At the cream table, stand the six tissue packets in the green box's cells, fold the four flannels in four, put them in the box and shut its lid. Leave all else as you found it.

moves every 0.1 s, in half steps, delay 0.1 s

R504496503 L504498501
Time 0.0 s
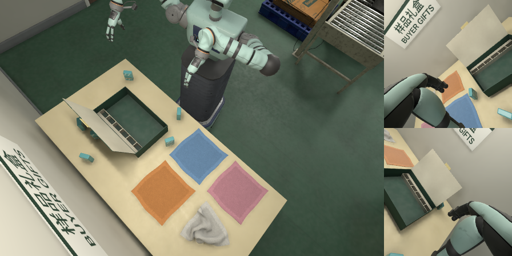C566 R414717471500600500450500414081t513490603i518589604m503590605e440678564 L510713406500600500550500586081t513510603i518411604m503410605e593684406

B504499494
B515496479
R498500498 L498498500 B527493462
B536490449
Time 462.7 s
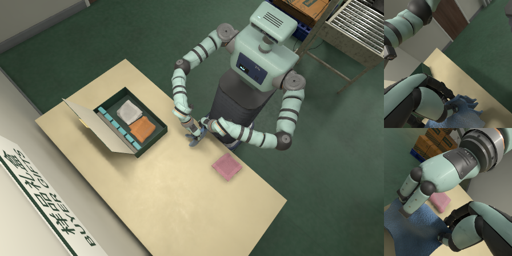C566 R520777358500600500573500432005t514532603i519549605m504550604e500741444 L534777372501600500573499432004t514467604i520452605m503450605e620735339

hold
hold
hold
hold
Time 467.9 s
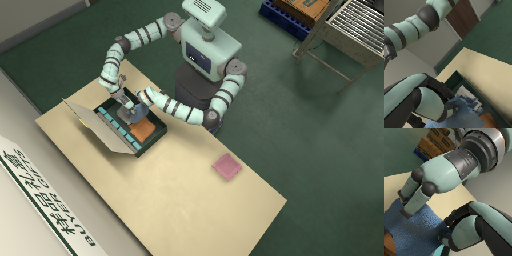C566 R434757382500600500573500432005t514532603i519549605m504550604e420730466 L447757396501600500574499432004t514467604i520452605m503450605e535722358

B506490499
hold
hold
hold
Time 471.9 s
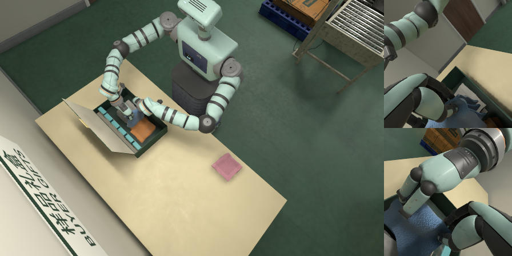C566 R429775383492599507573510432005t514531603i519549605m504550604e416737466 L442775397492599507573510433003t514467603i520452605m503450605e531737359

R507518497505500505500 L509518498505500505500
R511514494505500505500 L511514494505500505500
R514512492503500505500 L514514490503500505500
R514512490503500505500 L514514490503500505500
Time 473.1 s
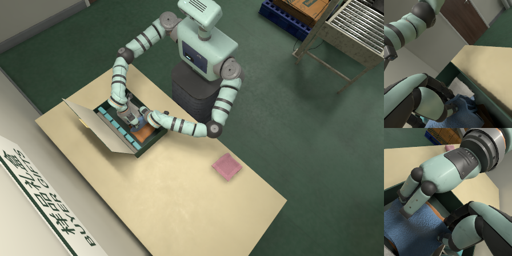C566 R436786377485598514572520433005t514531604i519549604m503549604e422740457 L449786390485598514572520433003t514467603i520451605m503450605e542749357

R509504498 L507506495
hold
R502498502i498484493 L502498502
hold
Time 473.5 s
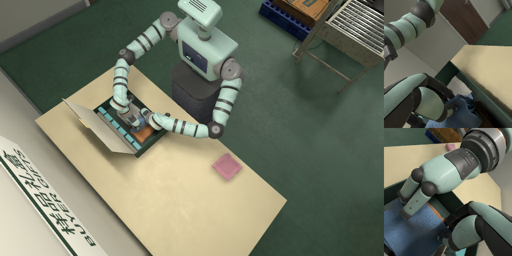C566 R437788375484598514571521433005t514531604i519549605m503549604e424741456 L450788389484598514571521433003t514467603i520451605m503450605e544751357

hold
Rt501527487
hold
R504502499m501491497 L506502499
R509508494 L511510494502500500500
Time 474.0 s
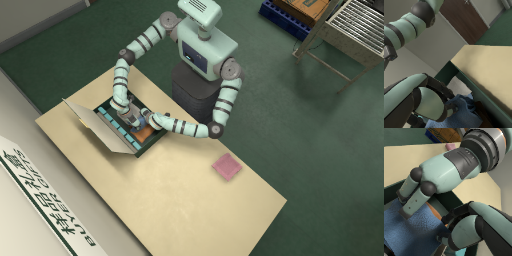C566 R437788375484598514571521433005t516530604i524547604m503549605e425741455 L450788389485598514571521433003t514467603i520451605m503450605e544751357

R514512492502500500500 L512512492502500502500
R514512492t500528487m500491496 L512512490
R514512492 L514512490
R511512494500500502500 L512512492502500502500
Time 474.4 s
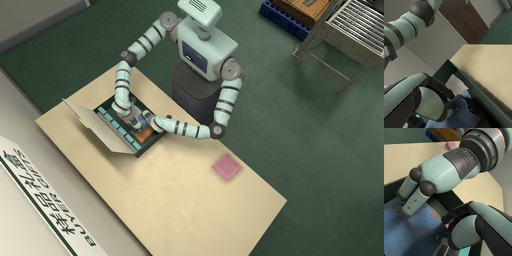C566 R439791373484598515571522434005t516530604i524547604m504548605e427742453 L452791387484598515571522434003t514467603i520451605m503450605e547753357

R511512494502500502500 L511512494
R509512494502500502500 L511512494502500502500
R511512494502498502500 L511512494
R511512496502500502500 L509512494502500502500
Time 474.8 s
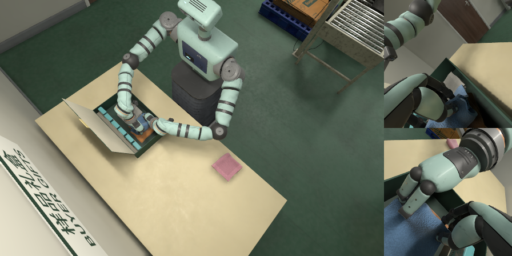C566 R441794371483597516571524434005t516530604i524547604m504548605e430743450 L455794385482597516571524434003t514467603i520451605m503450605e550755357

R511510496502500502500 L509512494502500502500
R509510496 L509512496
R507510495500500502500 L509510496502500500500
R507510497 L507508497
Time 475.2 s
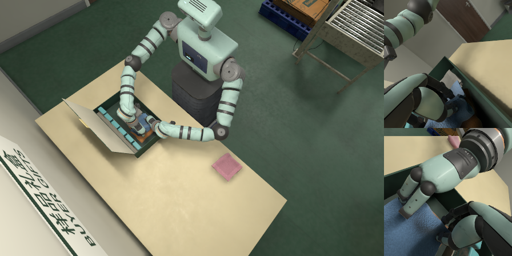C566 R443798369481597517571526434005t516530605i524547604m504548605e433744448 L457798383481597517571525434003t514467603i520451605m503450605e552758358

R506508499 L507508497
R506506499 L506508499
R506506499 L506508499
R506508499 L505508497
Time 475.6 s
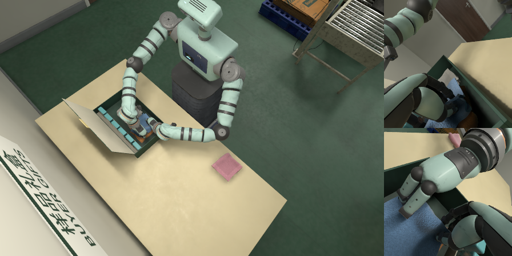C566 R445800368481597517571526434005t516530605i524547604m504548605e436745447 L458800382481597518571526434003t514467603i520451605m503450605e553759358

R504506499 L504506499
R504504501 L504504501
hold
hold
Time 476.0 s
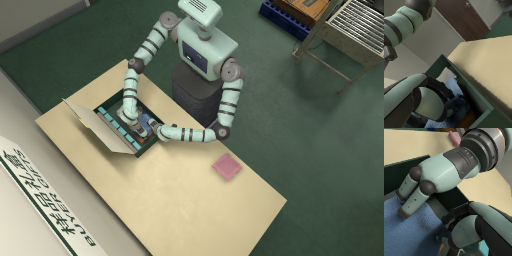C566 R446802367481597517571526434005t516530605i524547604m504548605e437746445 L459802381481597518571526434003t514467603i520451605m503450605e554760359

hold
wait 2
R499496506 L499498504
L497498504
R499498504
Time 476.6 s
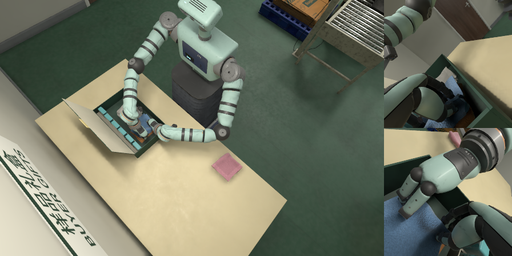C566 R446802367481597517571526434005t516530605i524547604m504548605e437746446 L459802382481597518571526434003t514467603i520451605m503450605e554760359

hold
hold
hold
R502496502498500498500 L502498500498500500500
R504496499497500495500
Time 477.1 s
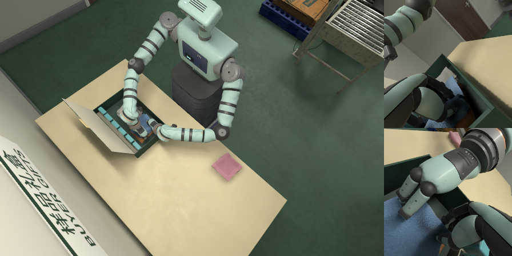C566 R446802367481597517571526434005t516530605i524547604m504548605e437746446 L459802381481597518571526434003t514467603i520451605m503450605e554760359

R506498499497500495500 L502496502498500498500
R506498499495500495500 L502496500498500498500
R507496497 L504498501498500498500
R506496499496500497500
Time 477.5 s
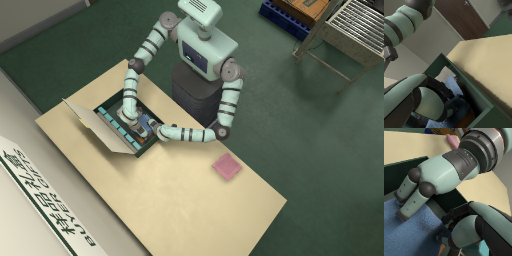C566 R447802366484598514571521433005t516530604i524547604m504548605e438747446 L459802381483597516571523434003t514467603i520451605m503450605e554759358

R504496501496498497500 L502496502498500500500
hold
Rt500528486
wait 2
Rt500526488i493486494m500492496 Lt502478490i497516493m501509496
R501496504t498515494i493492497m500496498 Lt501488496i497509497m500505498
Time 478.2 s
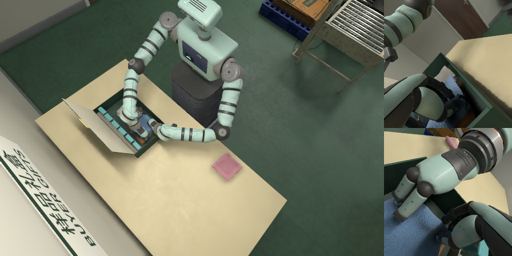C566 R447802366485598513572519434005t516530604i524547604m504549605e437747446 L459802381483597515571523434003t514467603i520451605m503450605e554759358

R499496506498502498500t497497499i495503500m500506500 L500496502498500498500t499506500i498496499m500496499
R499496506496502497500t497497500i497502500m500503500 L500496502496500497500t499506501i498498500m500499500
R499496506496500497500t498491500i498508500m500508500 L500496502496500497500t500512501i499492500m500493500
R499494506497498495500t499495500i498505500m500503500 L501494504496500497500t500507501i499496501m500497501
